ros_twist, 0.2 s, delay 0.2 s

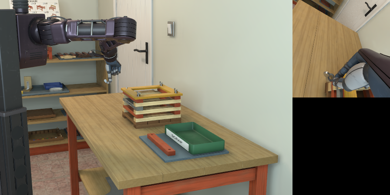R 399 -189 198, -5 -1 -100, 90 43 -5, 0, tips 13 30 105, 14 41 105, 5 38 56, -8 34 50, -18 34 46. Base. Camera -1029 -1426 544, 79 57 -23, 58 -81 -1

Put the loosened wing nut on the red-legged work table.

twist: {linear: {x: 0.002, y: 0.000, z: -0.152}, angular: {x: 0.00, y: 0.00, z: 0.00}}
gripper: {position: 0.000}
thumb: {thumb_x: 0.000, thumb_y: 0.000, thumb_z: 0.000}
index: {index_x: 0.000, index_y: 0.000, index_z: 0.000}
middle: {middle_x: 0.000, middle_y: 0.000, middle_z: 0.000}
ring: {ring_x: 0.000, ring_y: 0.000, ring_z: 0.000}
little: {little_x: 0.000, little_y: 0.000, little_z: 0.000}
cmd_vel: {linear: {x: 0.000, y: 0.000}, angular: {z: 0.00}}
